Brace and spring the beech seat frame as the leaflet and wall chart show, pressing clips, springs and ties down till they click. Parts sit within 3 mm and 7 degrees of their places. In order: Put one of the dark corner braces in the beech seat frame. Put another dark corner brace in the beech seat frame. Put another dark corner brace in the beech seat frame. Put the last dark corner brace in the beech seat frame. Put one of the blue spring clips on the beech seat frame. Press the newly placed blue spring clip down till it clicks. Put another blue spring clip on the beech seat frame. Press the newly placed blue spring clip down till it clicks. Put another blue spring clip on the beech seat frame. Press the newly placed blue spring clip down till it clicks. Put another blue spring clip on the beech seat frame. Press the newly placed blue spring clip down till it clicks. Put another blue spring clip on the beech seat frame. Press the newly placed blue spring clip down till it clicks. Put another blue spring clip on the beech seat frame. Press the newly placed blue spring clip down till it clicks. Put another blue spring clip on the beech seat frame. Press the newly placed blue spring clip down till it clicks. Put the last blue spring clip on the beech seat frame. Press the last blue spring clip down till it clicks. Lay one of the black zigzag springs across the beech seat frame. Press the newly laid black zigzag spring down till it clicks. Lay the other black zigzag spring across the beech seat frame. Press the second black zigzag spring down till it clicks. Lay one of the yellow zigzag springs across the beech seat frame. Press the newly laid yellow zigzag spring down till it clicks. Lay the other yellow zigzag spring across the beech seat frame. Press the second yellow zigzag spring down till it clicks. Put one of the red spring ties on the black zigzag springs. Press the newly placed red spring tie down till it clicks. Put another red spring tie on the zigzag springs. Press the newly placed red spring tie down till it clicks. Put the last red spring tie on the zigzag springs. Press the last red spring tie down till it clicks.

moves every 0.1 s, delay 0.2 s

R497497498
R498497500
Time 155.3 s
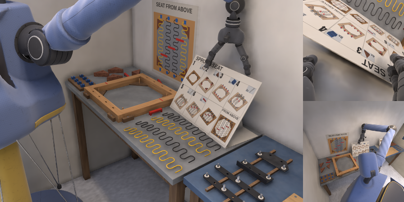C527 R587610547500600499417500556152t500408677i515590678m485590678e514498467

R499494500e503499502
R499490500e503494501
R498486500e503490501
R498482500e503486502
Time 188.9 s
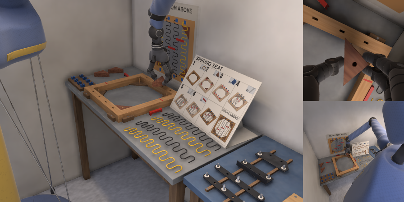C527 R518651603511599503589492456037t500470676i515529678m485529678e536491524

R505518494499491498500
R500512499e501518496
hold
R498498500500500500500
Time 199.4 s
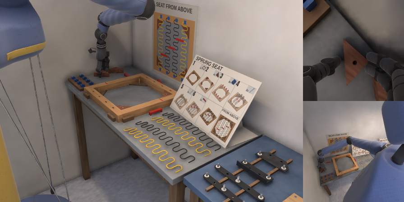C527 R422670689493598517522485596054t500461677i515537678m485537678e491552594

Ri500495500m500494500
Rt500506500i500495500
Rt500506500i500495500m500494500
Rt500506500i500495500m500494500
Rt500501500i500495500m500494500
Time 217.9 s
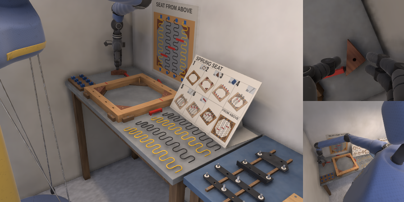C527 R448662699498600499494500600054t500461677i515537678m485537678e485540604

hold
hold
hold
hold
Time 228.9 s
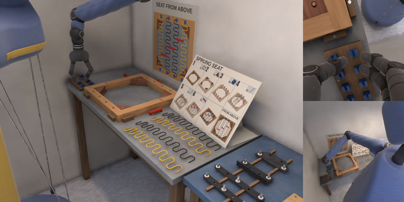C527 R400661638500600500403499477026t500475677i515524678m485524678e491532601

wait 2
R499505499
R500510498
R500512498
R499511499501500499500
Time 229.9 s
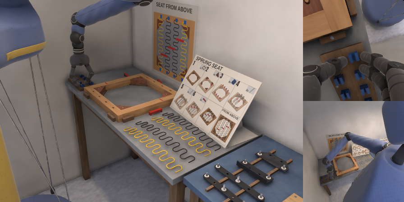C527 R400668638500600500403500477026t500475677i515524678m485524678e490538600

hold
R500499499t500505500i500495500m500495500
R500497499
Rt500505500i500495500m500495500
Rt500501500i500499500m500499500
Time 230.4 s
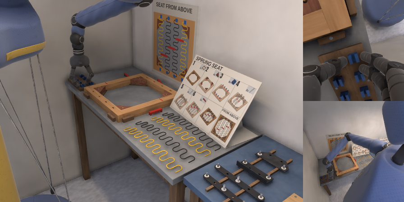C527 R401668637500600500403500477022t500477677i515521678m485521678e491537600

Rt500504499i500497499m500497499
Rt500506497i500495498m500495498
R499497500t500507497i500494498
R499490500t500507498i500493498m500496499
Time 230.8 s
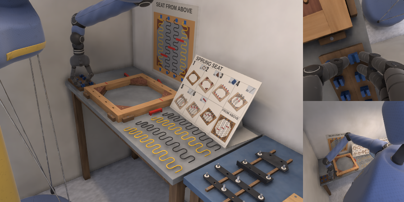C527 R401668637500600500403500477016t500480676i515519678m485518678e491537600

R500481499t500505499
R502469495i500492498e509479498
R506462489t500505498i500491497m500499500e513473495
R515467477m500499500e522477484
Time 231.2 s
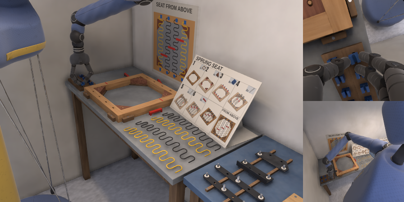C527 R401662637500600500403500477012t500482676i515520678m485513676e493532599

R523478465e530484473
R530489455e535492463
R534496450e537497456
R535500449e537498452
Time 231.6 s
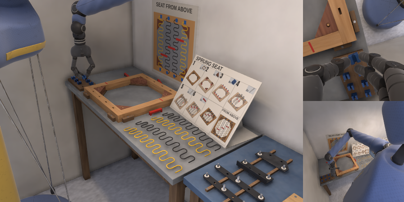C527 R409650626500600501403500477011t500483676i515520678m485512676e504524589

R534500449e535498449
R533499450e534496446
R533499450
R533499450
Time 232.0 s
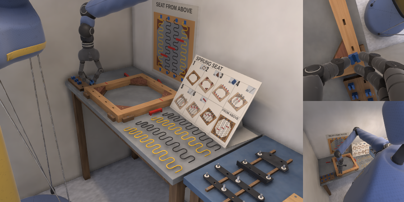C527 R424650603500600501403500477011t500483676i515520678m485512676e520523567

R533501451
R527505459e521499442
R520510469
R512515482
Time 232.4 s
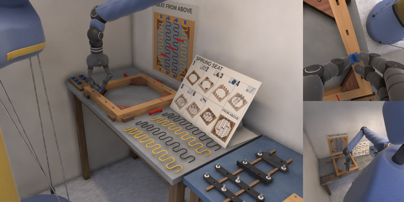C527 R439650582500600501403500477011t500483676i515519678m485512676e531523541

R504517493
R500511498
R498503500
hold
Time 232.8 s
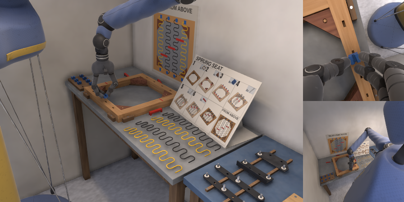C527 R444657575500600500403500477011t500483676i515519678m485512676e532526534

hold
R499499499
R500501499500503500500
R500503499500505500500
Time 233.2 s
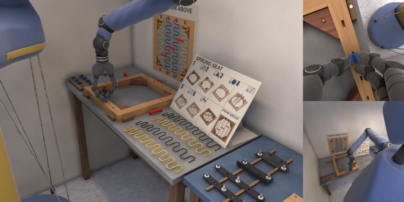C527 R443657575500600500403500477011t500483676i515519678m485512676e532527534

R500504499500505500500
R500504500500504500500
R499504500
R499504500
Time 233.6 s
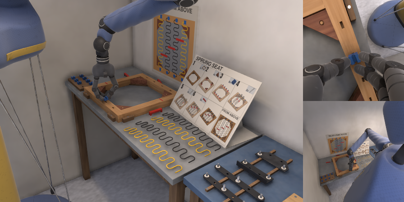C527 R444659575500600500401500483011t500483676i515519678m485512676e533528532

R499503500
Rt500505499i500490497
hold
hold
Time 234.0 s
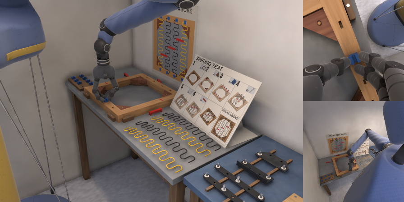C527 R444661575500600500401500484011t500483676i515519678m485512676e532529532

Rt500505498i500492497
Rt500502499i500497499
Rt500499500i500501500
Rt500498500i500502500m500502500
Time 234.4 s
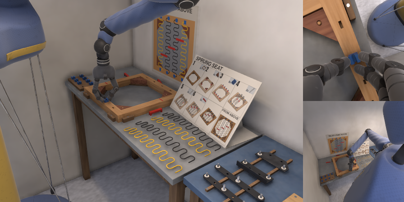C527 R444661575500600500401500484011t500482676i515519678m485512676e532529532

Rt500497500i500503500m500504500
Rt500496500i500504500m500505500
Rt500494500i500506500m500509501
Rt500495500i500503500m500509501
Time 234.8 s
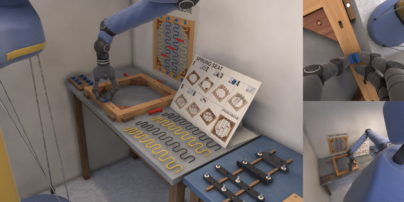C527 R444661575500600500401500484017t500479676i515522678m485514676e532529532

Rm500507501
Rt500498500m500504501
R498498499m500502501
R498492499
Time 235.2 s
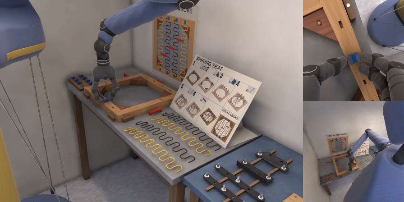C527 R444661575500600500401500484028t500474677i515526678m485523677e532529532

R498485499m500501500e502488499
R497484498499494500500e503488499
R494488495499487501500e501494496
R489493491498478503500e503496494
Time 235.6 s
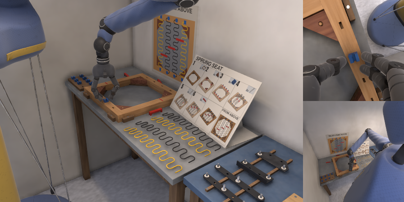C527 R444657575500600500401500483030t500473677i515526678m485525678e533526533

R487497487498472504500e501499494
R489501490499476504500e501500493
R493503494499486503500e500503493
R496505498499494501500e502503495
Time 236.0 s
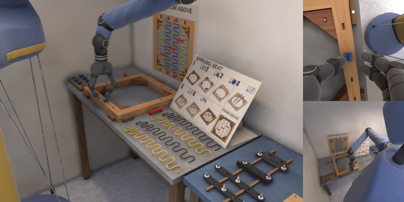C527 R440655570496600497413495451030t500473677i515526678m485525678e533525532

R498506499e500506495
R499506500e501505494
R499506500
R498506500
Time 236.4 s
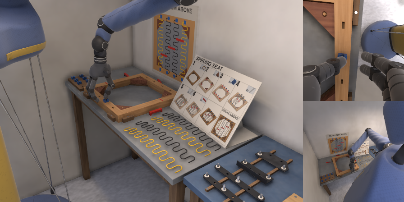C527 R439658569494600496418493444030t500474676i515526678m485525678e533527532

R498507499
R498507499t500496502
hold
R498500499t500494503
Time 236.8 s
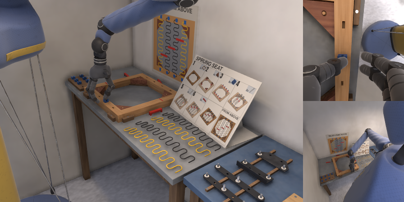C527 R439659570495600496418494444027t500476675i515526678m485525678e533528533

R498493499t500493503
R498492499t500493503
hold
hold
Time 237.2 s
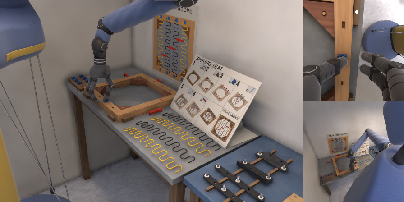C527 R439658570495600496418494444029t500474676i515526678m485525678e533528532

R499498500
Rt500501500i500498500m500498500
R499492500t500506498i500497499
R498483501t500510497i500495498m500496499
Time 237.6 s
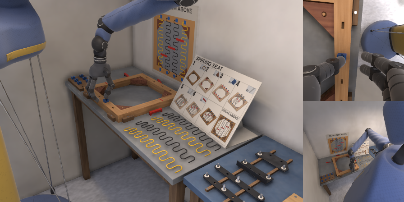C527 R439657569494600496418493444033t500470678i515526678m485525678e533527532

R493478509500499500500t500503499i500499500m500499500e500485509
R487479518500497499500e495487526
R479487532501495499500e488493542
R473495544501494499500e482497554
